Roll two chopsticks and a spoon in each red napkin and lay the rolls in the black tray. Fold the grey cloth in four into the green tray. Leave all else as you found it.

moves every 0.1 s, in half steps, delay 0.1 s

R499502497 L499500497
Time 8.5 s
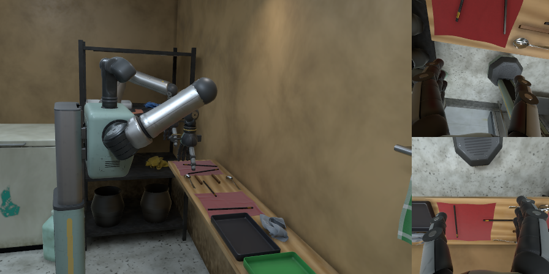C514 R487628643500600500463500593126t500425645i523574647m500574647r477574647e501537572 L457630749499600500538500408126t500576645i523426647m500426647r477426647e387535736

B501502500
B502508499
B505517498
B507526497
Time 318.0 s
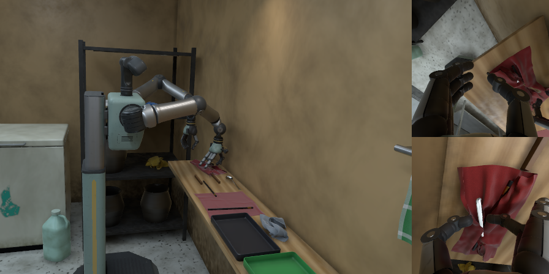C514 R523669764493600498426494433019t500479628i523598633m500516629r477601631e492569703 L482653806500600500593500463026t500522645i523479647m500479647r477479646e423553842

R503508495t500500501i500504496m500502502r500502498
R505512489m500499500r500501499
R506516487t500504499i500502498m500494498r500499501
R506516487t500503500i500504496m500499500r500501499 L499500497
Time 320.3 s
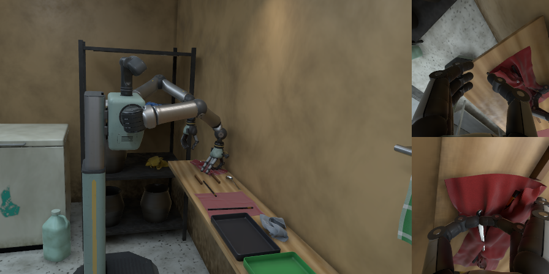C514 R525675762493600498426494433000t500490626i523594636m500505626r477591638e493573703 L482653806500600500593500463026t500522645i523479647m500479647r477479646e423553842

Rt500505499m500494499r500495503
Ri500496503m500493498r500494503
Rt500506498i500496503m500493497r500494503
Ri500497502m500492496
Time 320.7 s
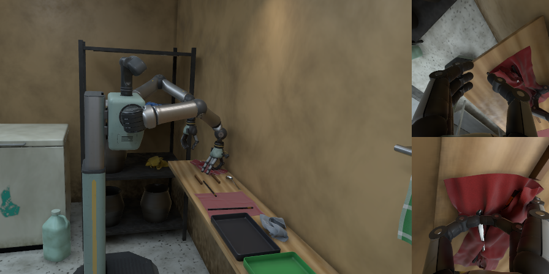C514 R525675761493600498426493433000t500491627i523589640m500504628r477586642e493573703 L482653806500600500593500463026t500522645i523479647m500479647r477479646e423553842

Rt500506497i500500499r500495503
Rt500506497r500495503
R498500499r500495502
R498494499i500501499r500497501
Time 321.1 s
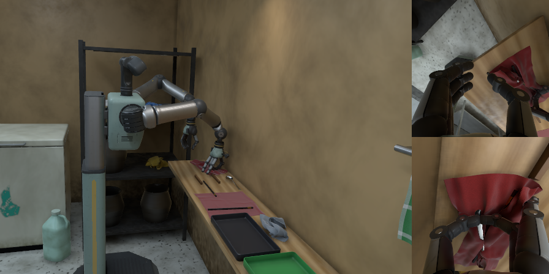C514 R525675761493600497426493433000t500492628i523587641m500505628r477583643e493573703 L482653806500600500593500463026t500522645i523479647m500479647r477479646e423553842

R498488499t500506497r500497501
R499482497m500491495r500497501
R497482496r500498501
R497486496
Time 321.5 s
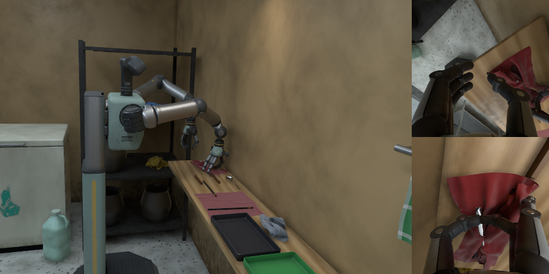C514 R525672762493600498426494433000t500492628i523584643m500505628r477578645e493570702 L482653806500600500593500463026t500522645i523479647m500479647r477479646e423553842

R498490499t500506496
R498496499
hold
hold
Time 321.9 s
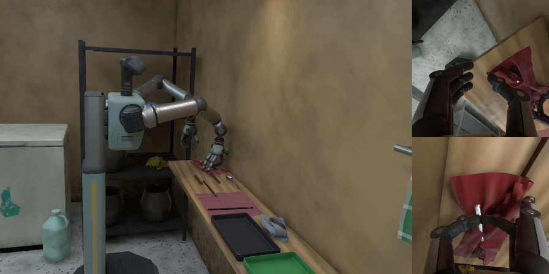C514 R525670762493600498426494433000t500492628i523584643m500505628r477578645e493569702 L482653806500600500593500463026t500522645i523479647m500479647r477479646e423553842

R496502498i500507495m500491495
R495500502t500503498m500495497r500506497
R494500504t500497500i500514491m500503501r500514492
R493500506499500502500t500496501i500518486m500505502r500523485
R493500506t500493501m500509502
